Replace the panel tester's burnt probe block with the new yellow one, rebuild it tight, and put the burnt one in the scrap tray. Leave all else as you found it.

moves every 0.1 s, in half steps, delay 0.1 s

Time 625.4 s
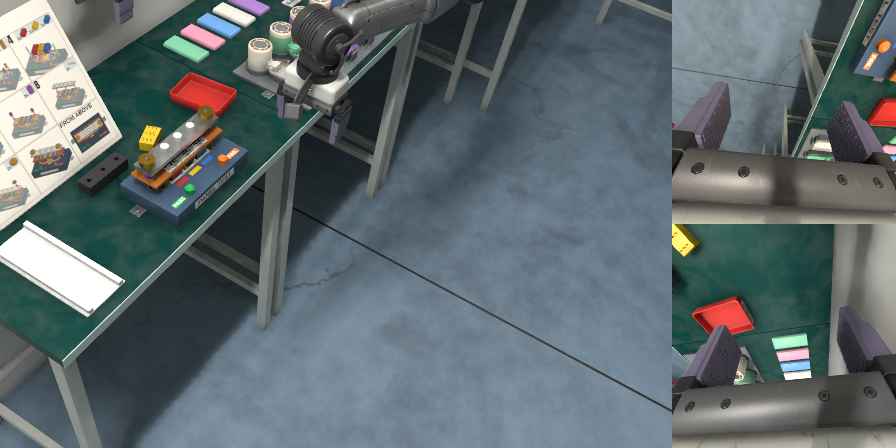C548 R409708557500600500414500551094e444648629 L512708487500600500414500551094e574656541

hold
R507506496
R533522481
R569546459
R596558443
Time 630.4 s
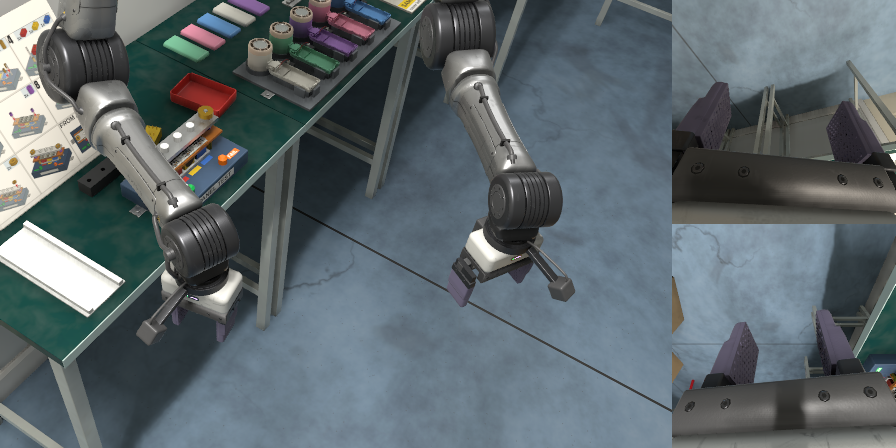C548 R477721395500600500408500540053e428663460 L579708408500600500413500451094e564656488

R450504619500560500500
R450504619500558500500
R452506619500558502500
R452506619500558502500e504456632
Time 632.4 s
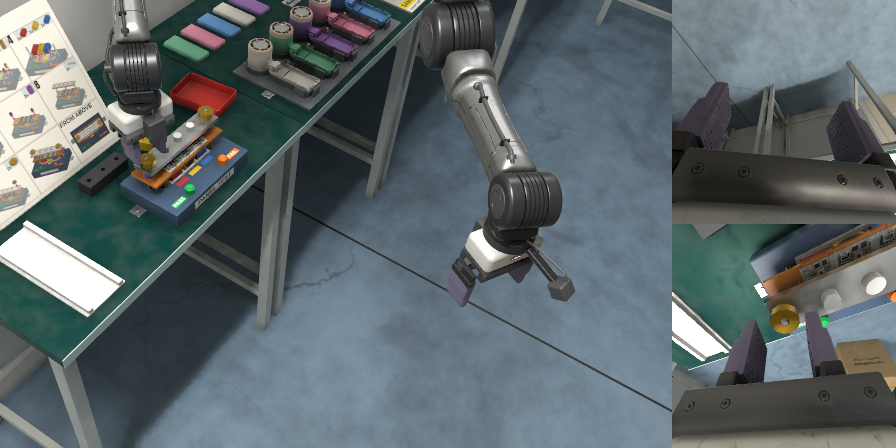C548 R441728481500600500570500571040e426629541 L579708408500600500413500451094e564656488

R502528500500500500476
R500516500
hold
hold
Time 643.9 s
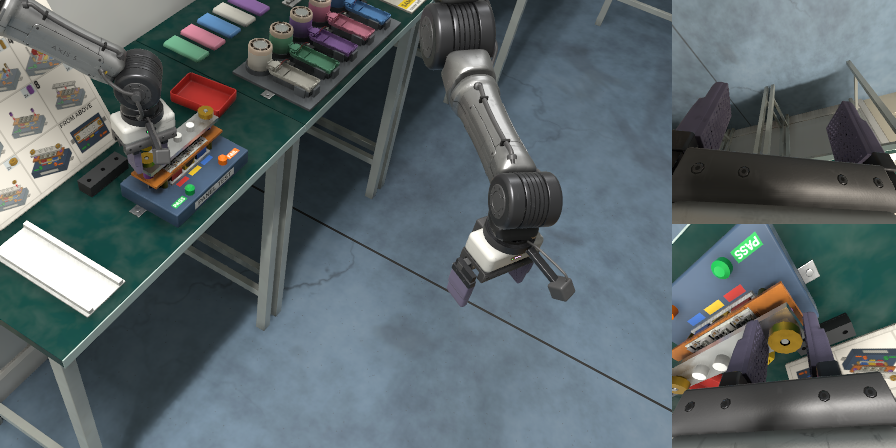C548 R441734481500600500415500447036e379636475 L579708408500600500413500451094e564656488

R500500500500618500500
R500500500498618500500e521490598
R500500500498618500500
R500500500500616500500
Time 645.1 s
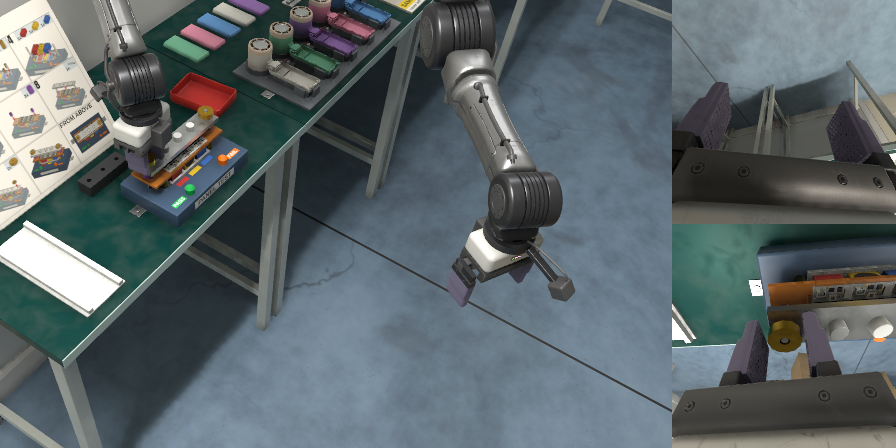C548 R441734481500600500540500591036e415632535 L579708408500600500413500451094e564656488

R500500500500566500500e539502512
R500500498500524502500
hold
hold
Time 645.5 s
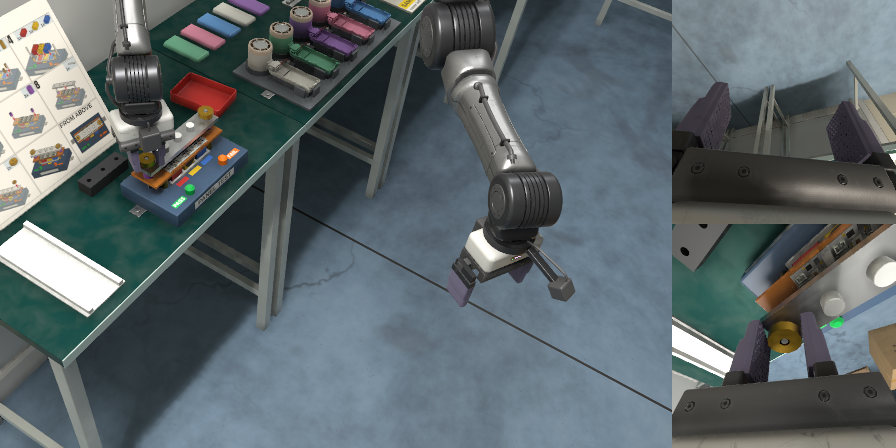C548 R441734481500600500587500549029e427632539 L579708408500600500413500451094e564656488

hold
hold
hold
R502500498498450500500e474500491
R502500498498402500500
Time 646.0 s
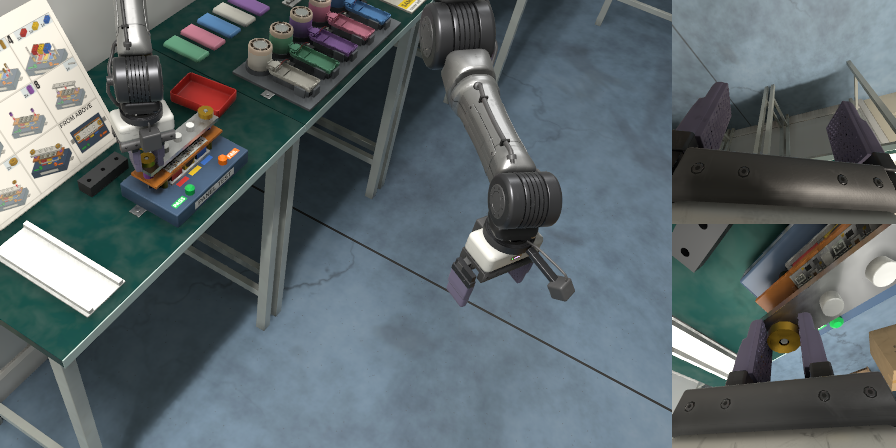C548 R441734481500600500585500553028e427632539 L579708408500600500413500451094e564656488

R500500500500384500500
R500500498500382500500e384502435
R502500498500382500500
R502500498500382500500e399504411
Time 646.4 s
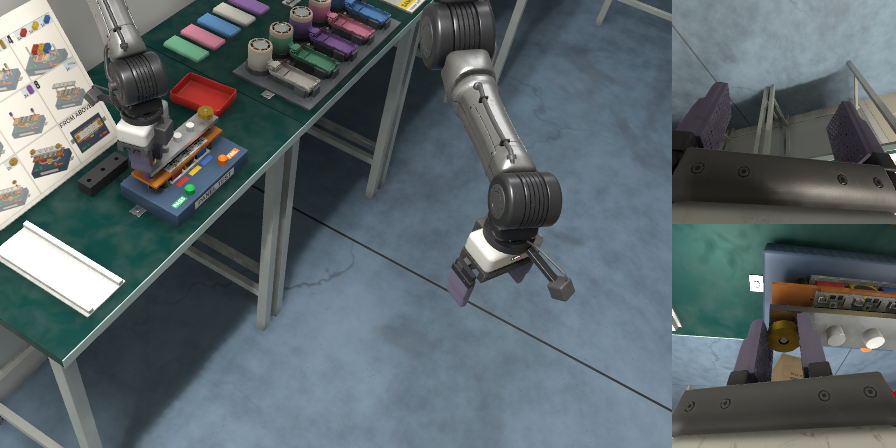C548 R441734481500600500525500597027e407632530 L579708408500600500413500451094e564656488

R502500498500382500500
R502500500500382500500e422506394
R502500500500382500500
R502500500500380500500
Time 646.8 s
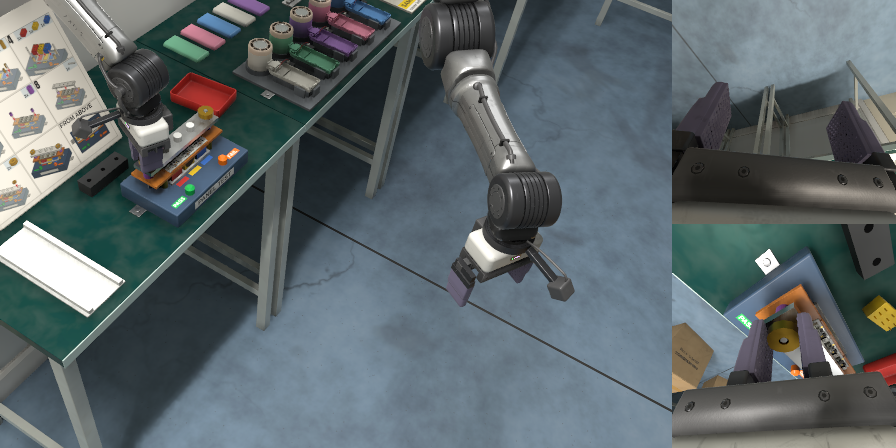C548 R441734481500600500442500581027e388633510 L579708408500600500413500451094e564656488

R502500500500382500500
R502500500500382500500e473510393
R502500500500382500500
R502500500500382500500
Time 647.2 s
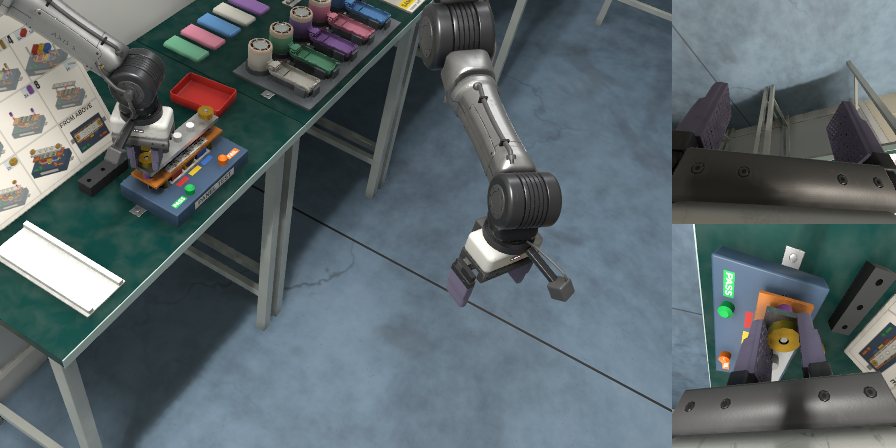C548 R441734481500600500400500494027e379634488 L579708408500600500413500451094e564656488

R502500500500382500500
R502500500500384500500e506510415
R502500500500384500500
R502500500500382500500
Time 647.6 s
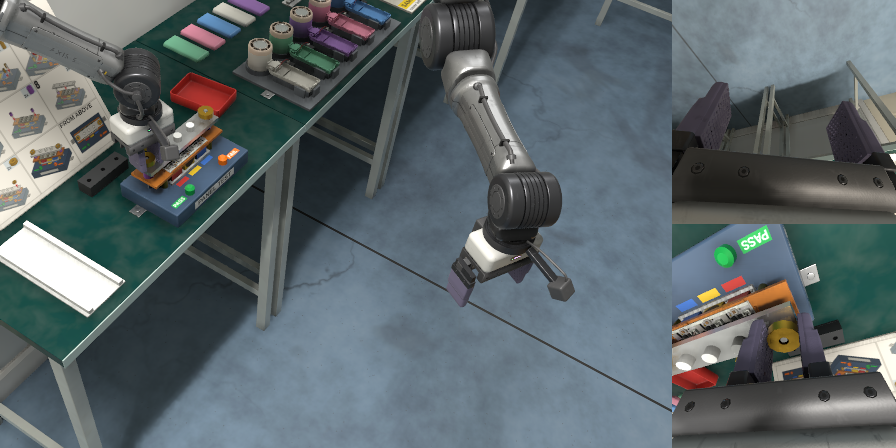C548 R441733481500600500432500426027e379636469 L579708408500600500413500451094e564656488

R502500500500382500500
R502500500500384500500
R502500500500384500500
R502500502500382498500
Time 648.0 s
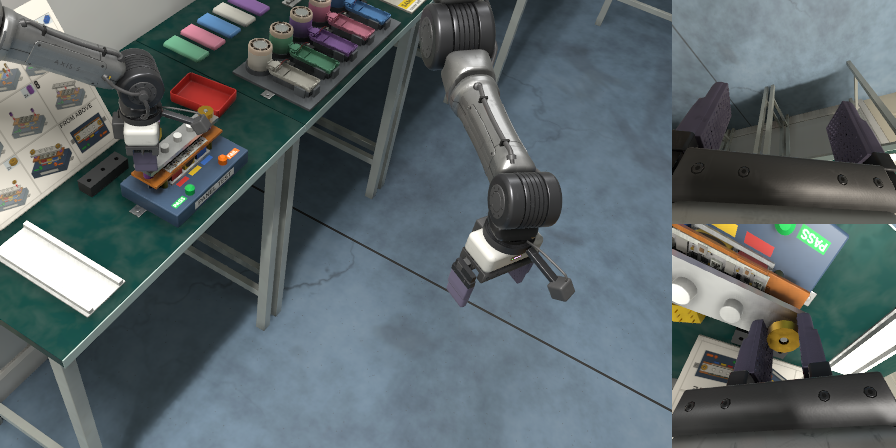C548 R441733481500600500525500403027e382637455 L579708408500600500413500451094e564656488

R502500502500382498500e529508445
R502500502500382500500
R502500502500382500500
R502500502500392498510
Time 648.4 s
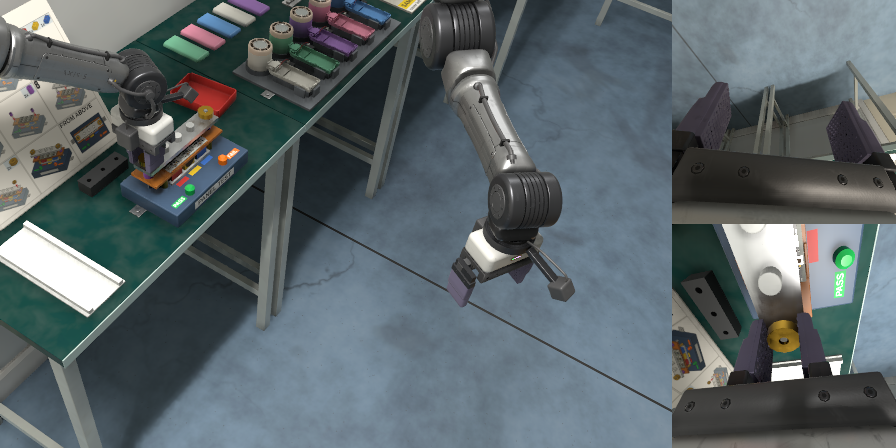C548 R441733481500600500591501458027e387639443 L579708408500600500413500451094e564656488

R502500502500432498509
hold
hold
R500500500500508500500
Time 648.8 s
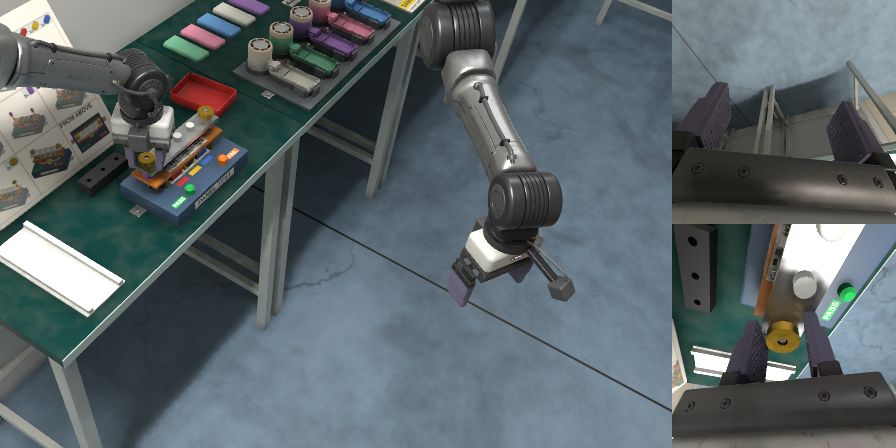C548 R441733481500600500600500498036e391640437 L579708408500600500413500451094e564656488

R500500500500550500500
R500500500500594500500
R498500500500614500500
R500500498500618500500e475494544
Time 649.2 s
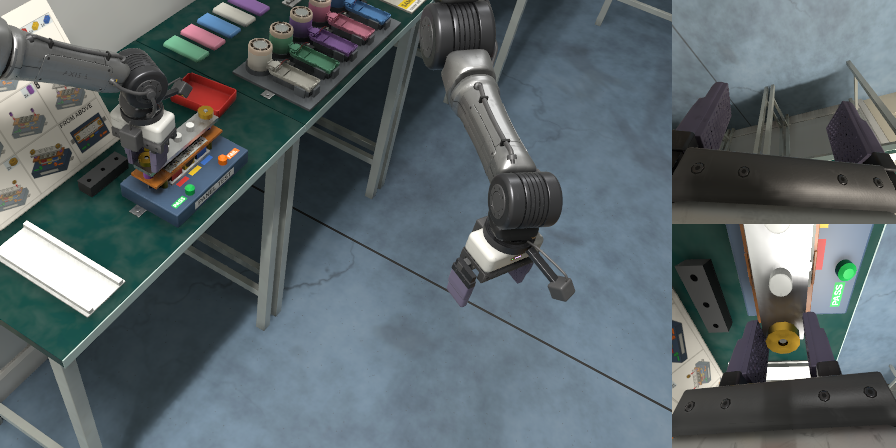C548 R441733481500600500588500453036e388639442 L579708408500600500413500451094e564656488

R500500498500616500500
R500500500500618500500
R500500502500618500500
R500500502500618500500
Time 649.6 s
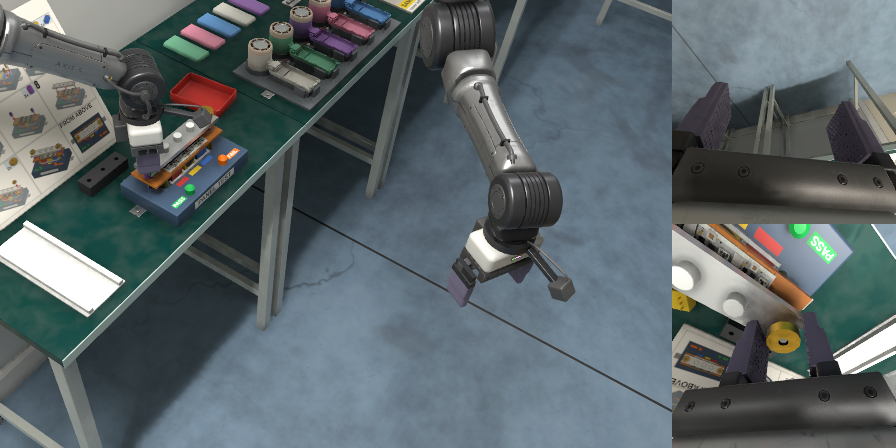C548 R441733481500600500520500402036e383638452 L579708408500600500413500451094e564656488

R500500500500616500500
R500500500500616500500e488494560
R500500500500618500500
R500500498500618500500
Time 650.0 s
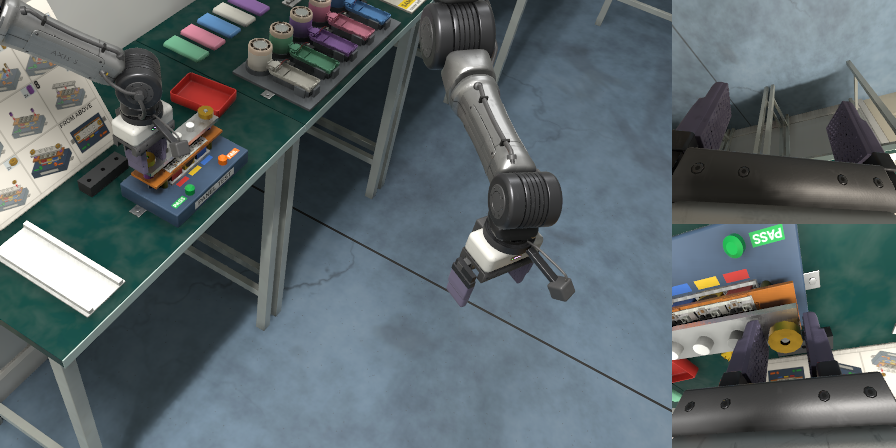C548 R441733481500600500437500422036e379636466 L579708408500600500413500451094e564656488

R500500500500616500500
R500500500498616500500e504492587
R500500500498618500500
R500500500500618500500
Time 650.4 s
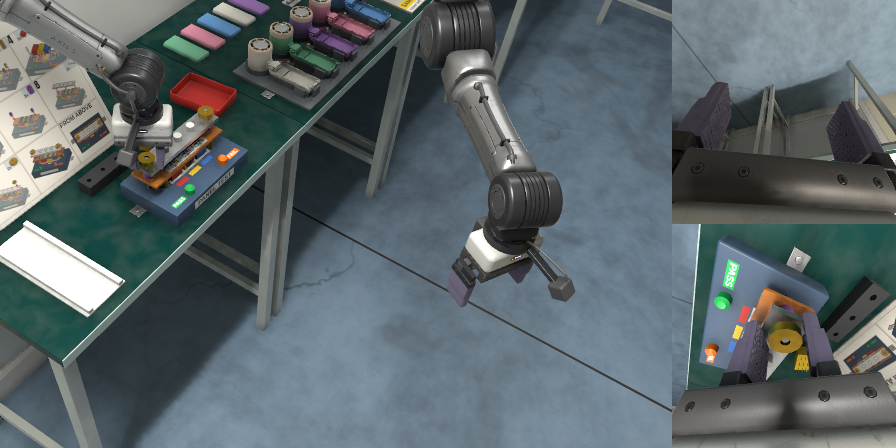C548 R441733481500600500400500499036e379635483 L579708408500600500413500451094e564656488

R500500502500616500500e530492600
R500500500500616500500
R502500498500616500500
R500500500498616500500e567494604
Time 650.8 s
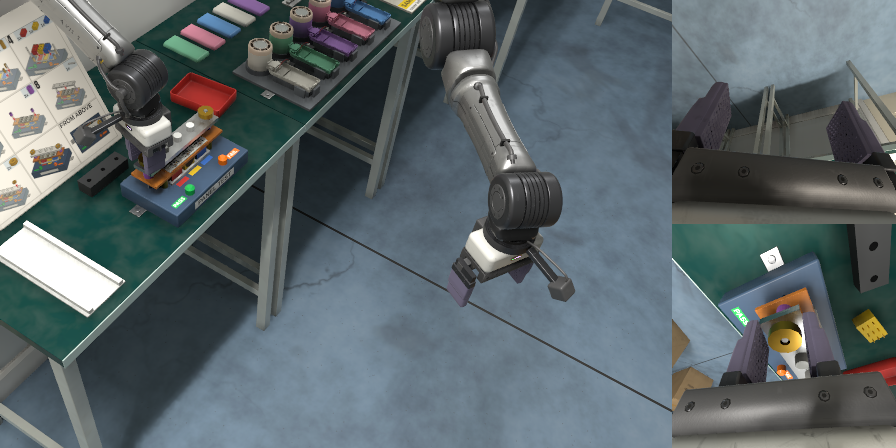C548 R441733481500600500436500577036e385633505 L579708408500600500413500451094e564656488

R500500502498616500500
R500500500500616500500e591496591
R502500500500618500500e601498581
R502500498498618500500
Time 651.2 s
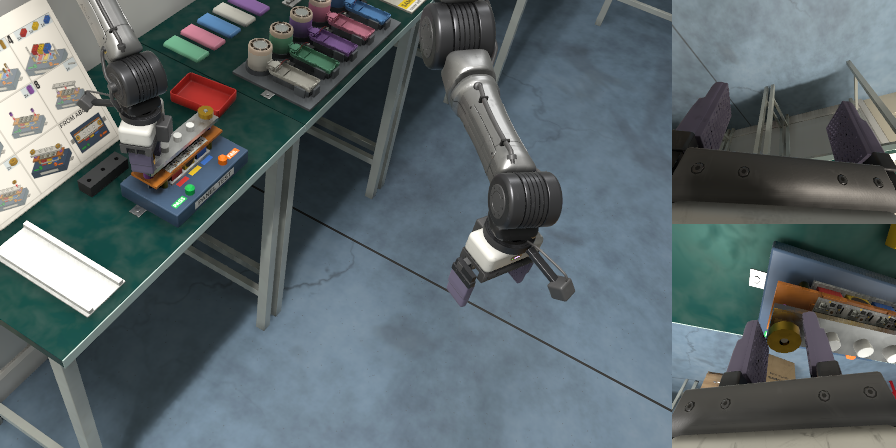C548 R441733481500600500519499598036e402632526 L579708408500600500413500451094e564656488

R502500500500616500500e619502560
R502500502500608500480e601502540
R502500500500566502500
R500500498500524502500
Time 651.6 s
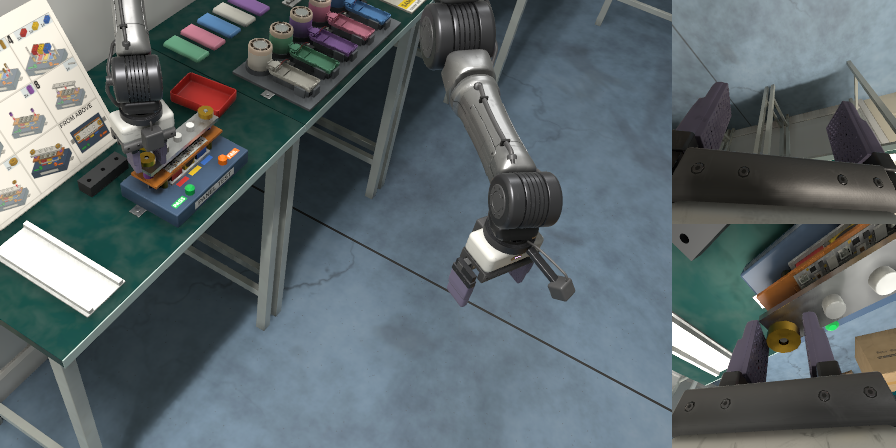C548 R441733481500600500585500553036e425632539 L579708408500600500413500451094e564656488

hold
R500500500
hold
hold
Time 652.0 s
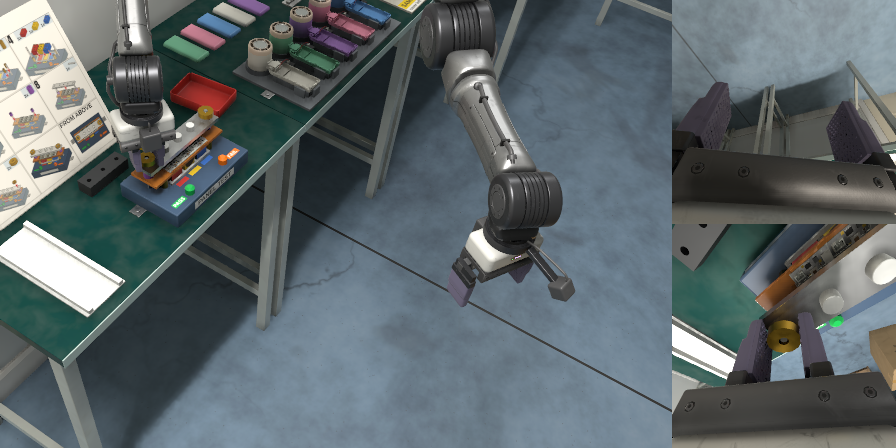C548 R441733481500600501587500549028e428632540 L579708408500600500413500451094e564656488

hold
R500500500498450500500e470498492
R500500498498402500500
R500500498500384500500
R500500498500382500500e384500437
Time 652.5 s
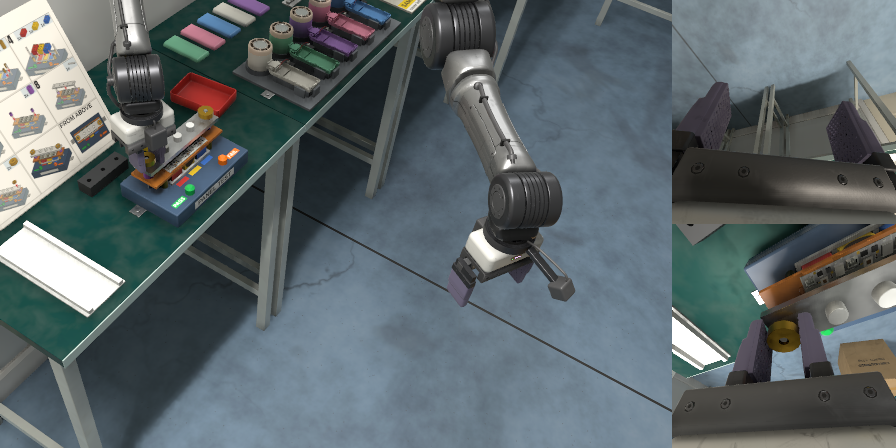C548 R441733481500600500572500570028e421632537 L579708408500600500413500451094e564656488

R500500498500382500500
R500500500500382500500e398504414
R500500498500382500500
R500500498500384500500e420506396
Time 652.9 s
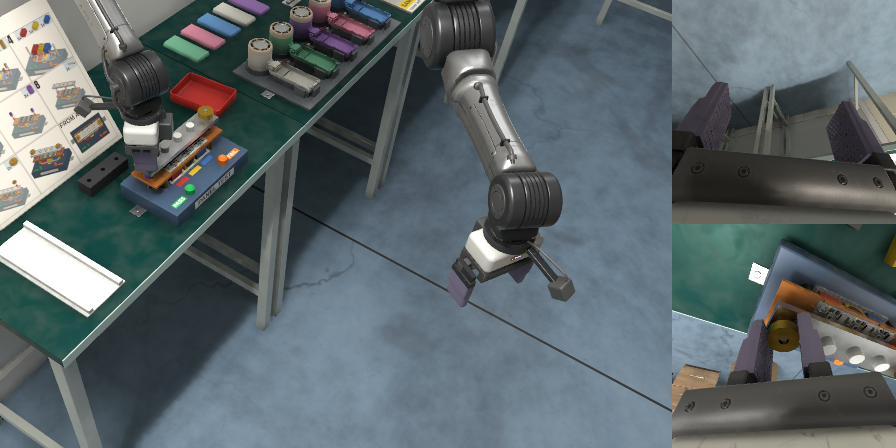C548 R441733481500600500481500598027e397632522 L579708408500600500413500451094e564656488

R500500498500384500500
R502500498500382500500
R502500498500382500500e458510390
R502500498500382500500
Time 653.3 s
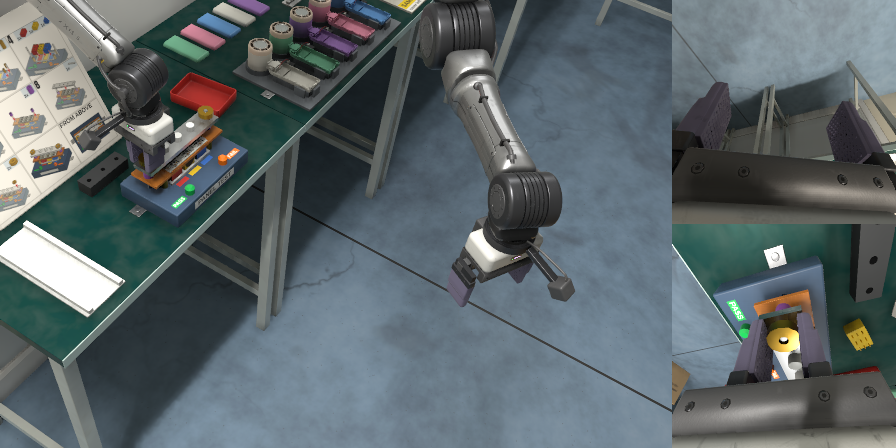C548 R441733481500600500419500558027e383633500 L579708408500600500413500451094e564656488

R502500498500382500500
R502500498500384500500
R503500497500382498500e499508408
R503500497500382498500
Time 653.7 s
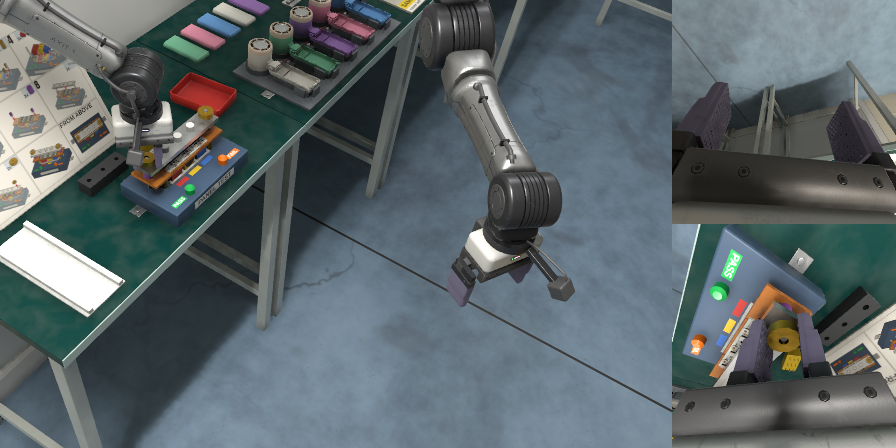C548 R441733481500600500407500464027e378635479 L579708408500600500413500451094e564657488

R504500499500382500500
R504500499500384500500
R504500499500384498500
R504500499500382498500e520508432
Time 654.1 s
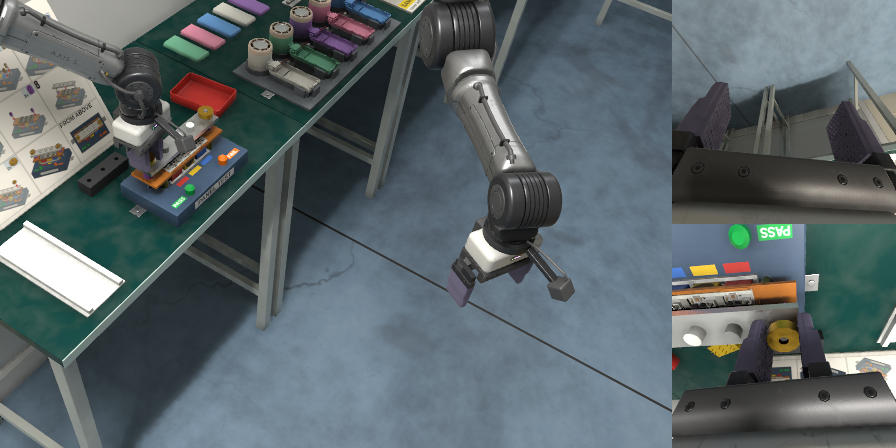C548 R441733481500600500459500409027e380636463 L579708408500600500413500451094e564656488

R504500499500382500500
R504500501500384500500
R504500501500384498500
R504500501500382500500
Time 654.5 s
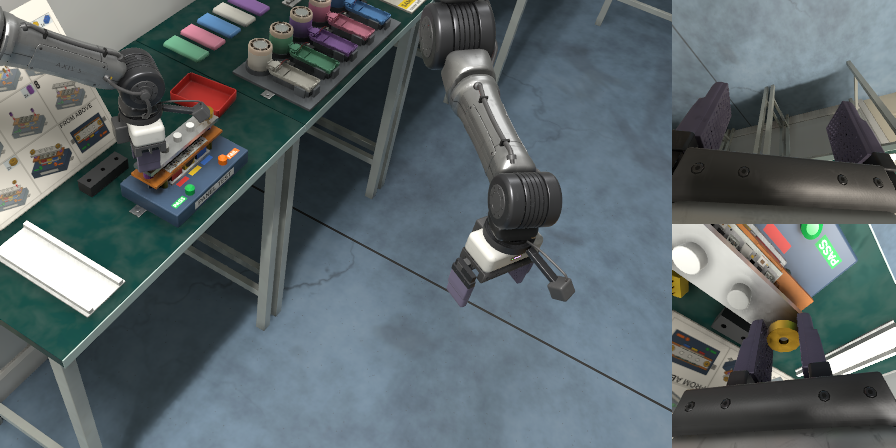C548 R441733481500600500553500415027e384638449 L579708408500600500413500451094e564656488

R502500502500382500500
R502500502500392498510
R502500502500432500509
hold
